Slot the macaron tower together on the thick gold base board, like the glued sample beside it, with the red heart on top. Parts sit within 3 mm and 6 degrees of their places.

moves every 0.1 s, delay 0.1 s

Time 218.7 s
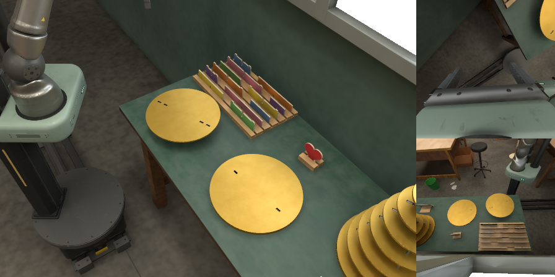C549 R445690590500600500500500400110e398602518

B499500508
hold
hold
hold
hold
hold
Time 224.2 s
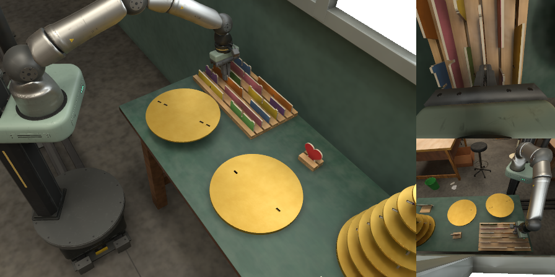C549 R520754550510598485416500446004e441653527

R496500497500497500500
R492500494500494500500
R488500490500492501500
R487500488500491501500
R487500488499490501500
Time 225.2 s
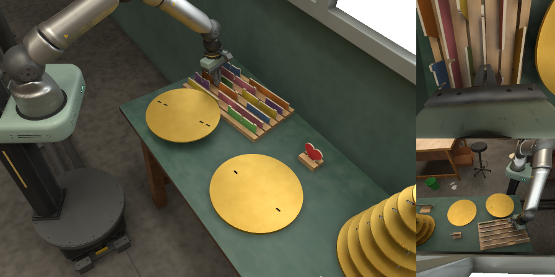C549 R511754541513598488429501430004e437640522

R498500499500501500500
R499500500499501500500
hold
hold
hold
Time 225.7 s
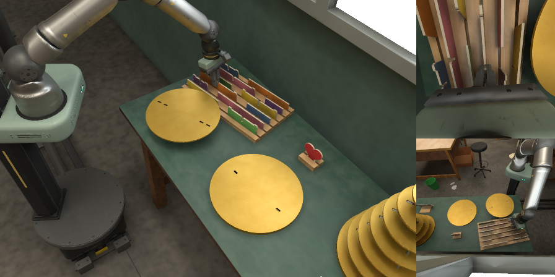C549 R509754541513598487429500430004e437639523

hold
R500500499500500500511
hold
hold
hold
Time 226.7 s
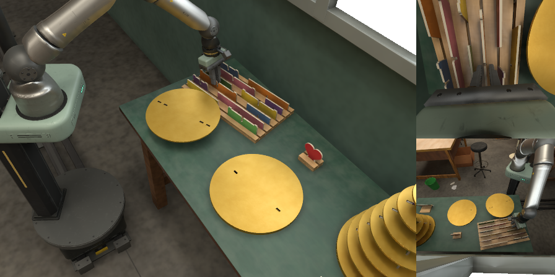C549 R509750541513598487429500430015e436637522

R505477503499500499500
R514485508497500497500e500503505
R524494515494501495500e505519514
R529502518493502494500e507530520
R529506518494501494500e507535521
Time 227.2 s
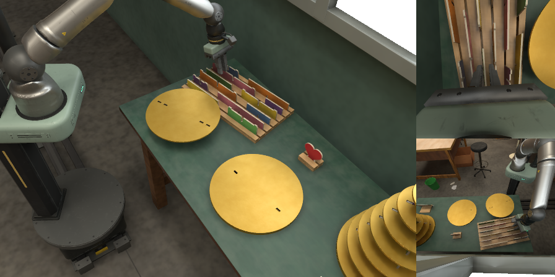C549 R517741545518597481428500431015e435637524

R523508514495501495500e506531515
R513510508497501497500e504521509
R505507503499500498500
hold
hold
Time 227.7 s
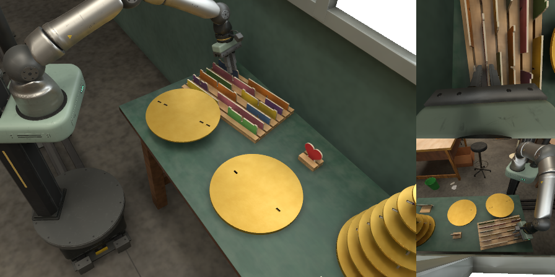C549 R526745550524594475427500432015e438650531

hold
hold
hold
hold
hold
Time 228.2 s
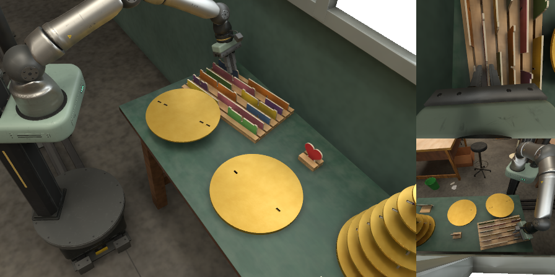C549 R526745550524594475427500432015e438650531

hold
R500504499
R499510498
R499517498
R500520499
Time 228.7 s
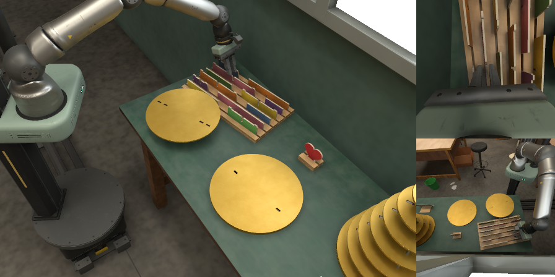C549 R525748550524594475427500432015e438651531

R500517500
R500511500
R500505500
R500502500500500501500
hold
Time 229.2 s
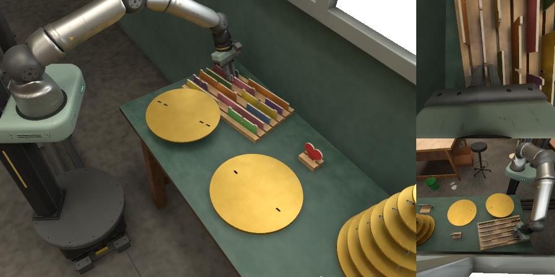C549 R525754550524594475427500432015e439655532

hold
hold
R501500501500500500485
R502500502
hold
hold
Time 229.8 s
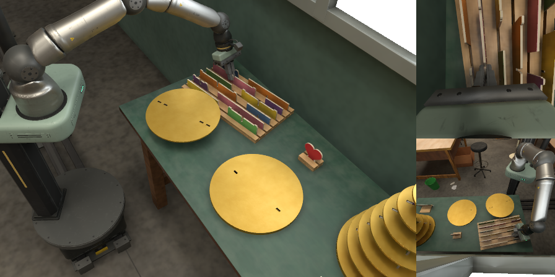C549 R526754550523594475427500432004e440656532

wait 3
R500494500
R500486499
R500474496
R501466491
R502469479
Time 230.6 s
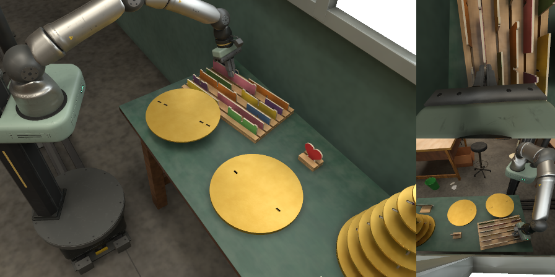C549 R526748549523594475427500432004e439652531

R504479467500501500500
R505489456
R505496450500501500500
R505499447
R505500448
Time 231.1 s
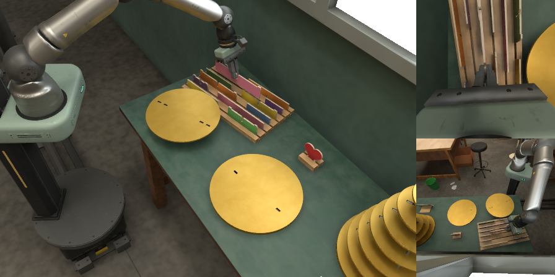C549 R528738530523594475426500432004e438640521

R505499448500501500500
R506499447
R506499447
R505500448
R505500448500501500500
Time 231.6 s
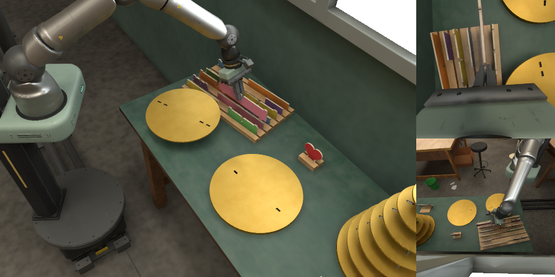C549 R530738500523594475426500433004e441635507

R505499447
R505499447
R505499448e505501468
R506500448500501499500e505503467
R506500447
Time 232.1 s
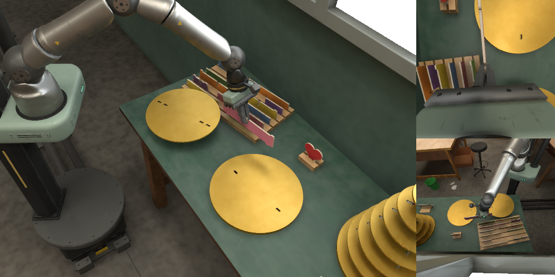C549 R533737471522594475425500434004e443634491

R505499447
R505499447
R506500448500501500500
R505502449
R505502451
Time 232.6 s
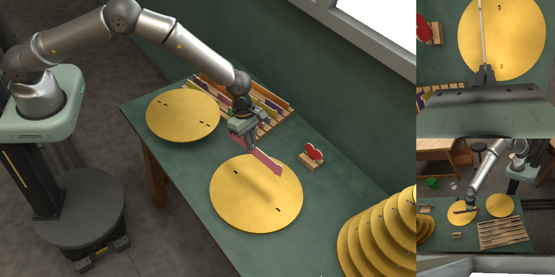C549 R535737442523594475424501435004e445638473

R504503457
R503504470
R502504483
R501503493
hold
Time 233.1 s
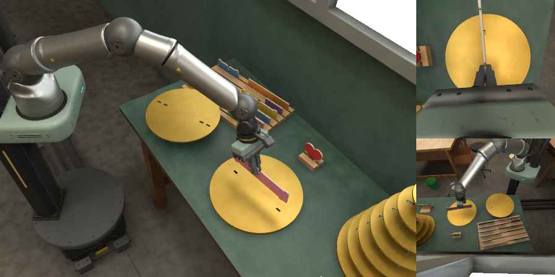C549 R537739422522594475424501435004e446645461

hold
hold
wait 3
R500505500
R500511500500501500500
R500520500
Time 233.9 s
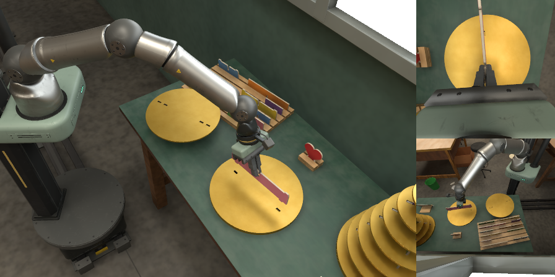C549 R537741421523594475424501435004e447645461

R500525500499500501500
R500522500
R500514501
R500506501
hold
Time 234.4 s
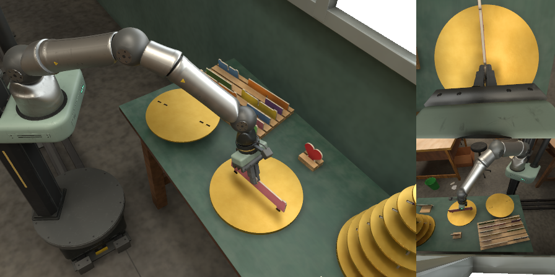C549 R537751421522594474423499436004e449652462

R500500500
hold
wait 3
R500501500
R500503500
R500504500
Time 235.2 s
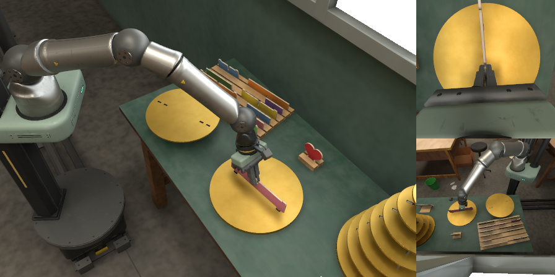C549 R537752421521594474423499436004e449652462

R500504500
R500504500
R500504500
R500504500
R500505500
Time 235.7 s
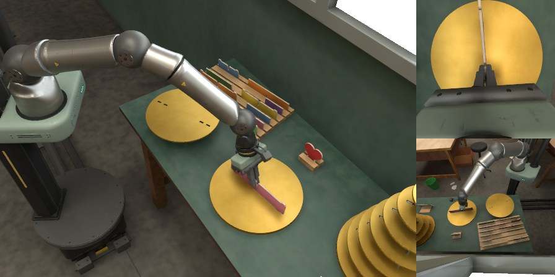C549 R537754421522594474423499436004e450654461

R500504500
R500505500
R500506500
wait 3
R500501500
hold
hold
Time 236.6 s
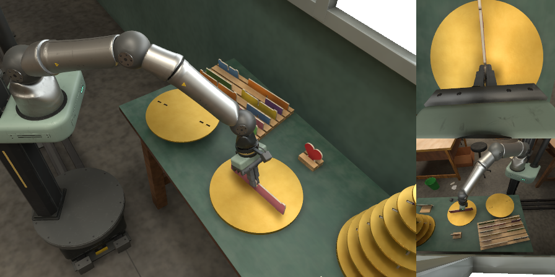C549 R537754421522594474423499436004e450654461

hold
R500500500
hold
hold
hold
R500500500500500500516
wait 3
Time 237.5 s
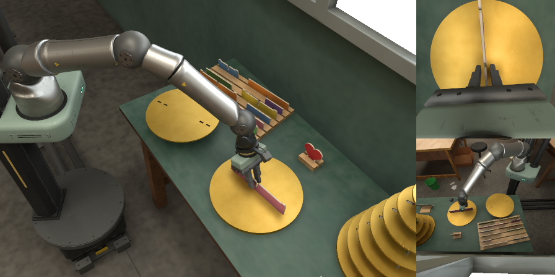C549 R537754421522594474423499436020e450654461

hold
R500497500
R500491500
R499480500
R499473504
R498477516
R497485529500499500500
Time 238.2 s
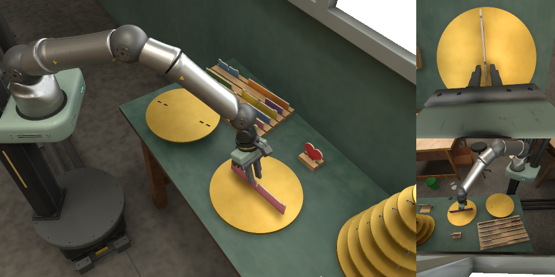C549 R537746422522594474423500436020e448649462

R495491540
R494494547
R494497552500499501500
R494499552
R494500551500499500500
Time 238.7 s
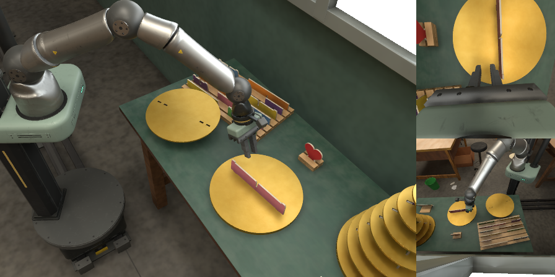C549 R534741445522594474424499434020e446639476

R494501551
R494500551500499500500
R494501551
R493502551500499500500
R494501551
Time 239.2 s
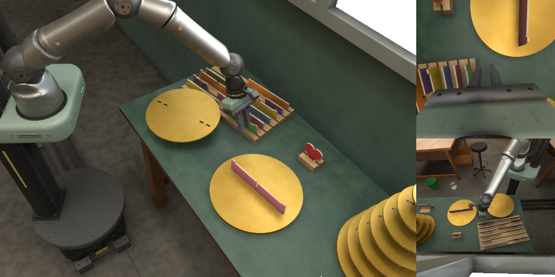C549 R531741473523594474426500433020e444635494

R494501551
R494503550500499500500
R494504547e495503521
R495505539e497505517
R497506526
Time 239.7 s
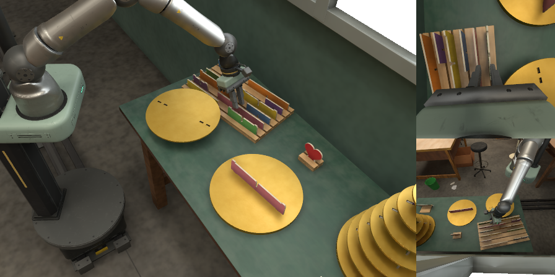C549 R528743501523594474427500432020e441636509

R499506514501499500500
R500504505
R499501501500500500500
hold
hold
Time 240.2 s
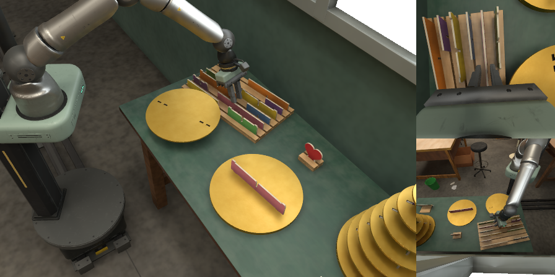C549 R527745509523594475427500432020e441638513

hold
hold
hold
R501505500
R501511500
R500519499
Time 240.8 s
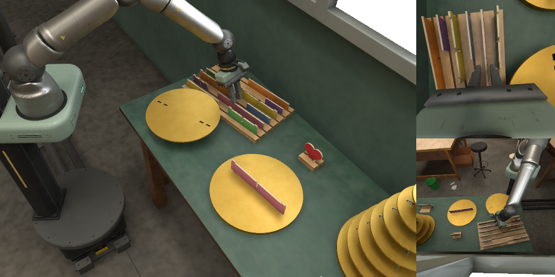C549 R528747509523594475427500432020e441639513

R500524499
R500520500
R500513501
R500506501
hold
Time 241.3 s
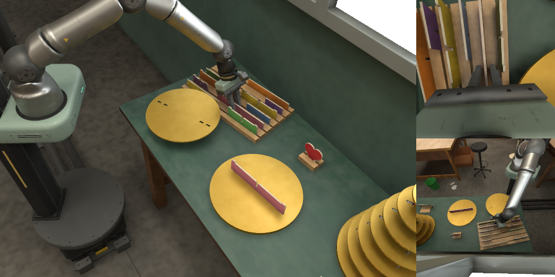C549 R528756509523594475427500432020e443644514

hold
hold
R500500500500500500480
hold
hold
hold
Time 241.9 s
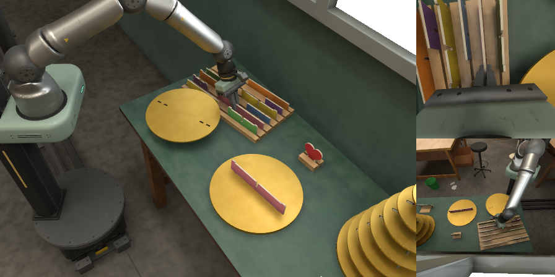C549 R528756509523594475427500432004e444645514

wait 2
R500493500
R500484499
R500472494500497500500
R501463487500492500500
R501462475500486500500
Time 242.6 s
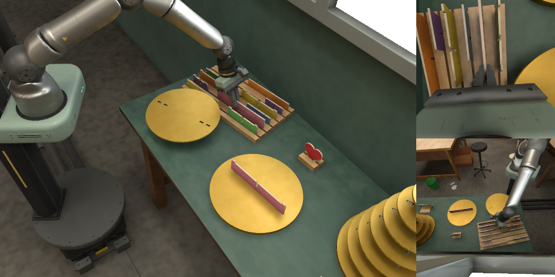C549 R528749508524594475428500430004e442640513

R501466464500480501500
R502472457500476501500
R502478454500474500500
R503484452501473500500
R504487450501473500500
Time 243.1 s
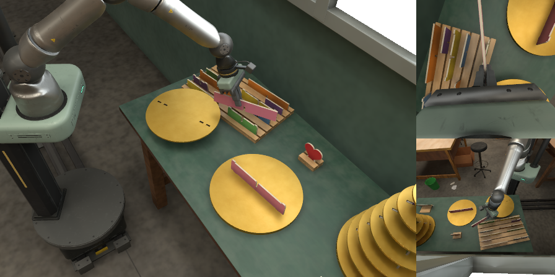C549 R528731485532594488465500406004e436623484

R504490448500474500500
R504492449500476500500
R505495448500476500500
R506497447500477500500
R506498447500478499500
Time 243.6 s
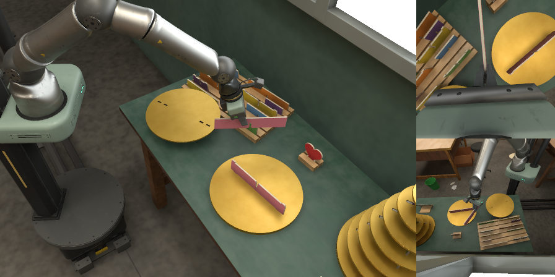C549 R530727460534594503508500400004e433625458

R506500448500478499500
R506502448500478500500
R507503449500479500500
R507504452500480500500
R506506457500483500500
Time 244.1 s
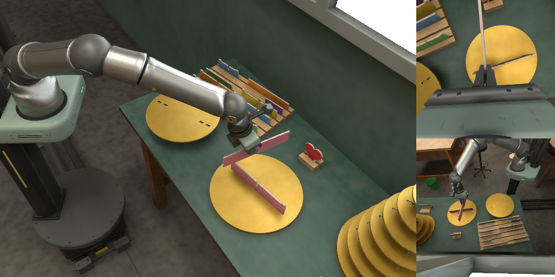C549 R533727431530594517548501412004e432641434

R504507470500488499500
R502506483499493499500
R501503493499497500500
hold
hold
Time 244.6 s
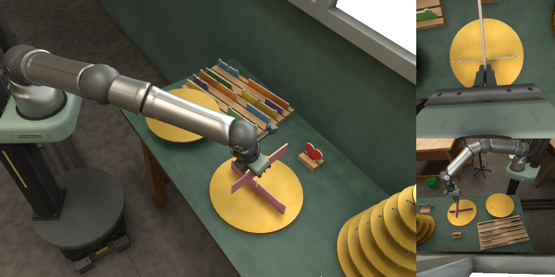C549 R535730416526594522565500424004e435656429

hold
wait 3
R500504500
R500510501
R501519501
R501525501
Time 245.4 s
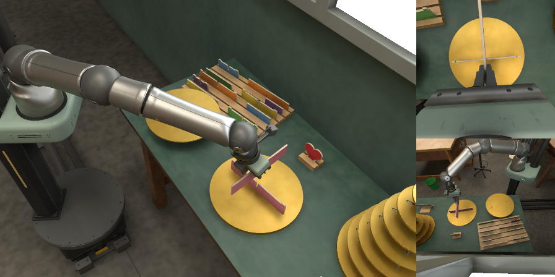C549 R535732416526594522565500424004e435657429

R500524500
R500518500499500499500
R500515500e499507496
R500515500500500500500
R499515500
